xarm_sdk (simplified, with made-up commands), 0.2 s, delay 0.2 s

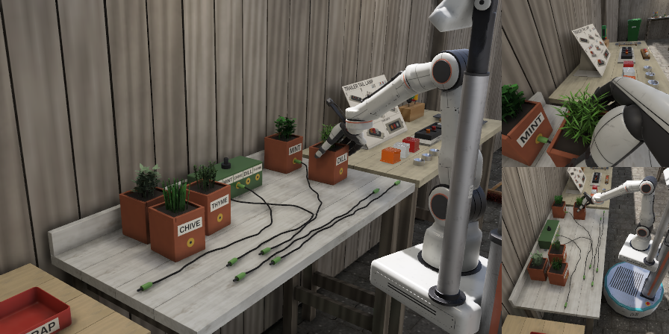R 702 -84 971, 64 20 -75, 35 -94 5, 109, tips 19 -3 177, 28 127 178, 5 127 178, -19 126 173, -42 126 155. Base. Camera -813 1206 1573, 80 -50 -33, -53 -85 0
arm.set_servo_cartesian([701.8, -84.5, 971.2, 175.9, -41.7, 23.3])
arm.set_gripper_position(678)
arm.move_thumb(18.5, -3.3, 177.2)
arm.move_index(27.6, 126.8, 177.8)
arm.move_middle(4.7, 126.7, 178.0)
arm.move_ring(-18.8, 126.1, 172.9)
arm.move_little(-41.6, 126.4, 154.7)
base.move(0.0, 0.0, 0.0)

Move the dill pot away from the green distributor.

arm.set_servo_cartesian([693.9, -86.5, 969.5, 177.8, -41.1, 22.0])
arm.set_gripper_position(832)
arm.move_thumb(21.0, -14.9, 175.4)
arm.move_index(28.7, 145.1, 177.8)
arm.move_middle(5.7, 144.9, 178.0)
arm.move_ring(-17.8, 145.6, 172.9)
arm.move_little(-40.4, 137.3, 151.0)
base.move(0.1, 0.0, 0.0)
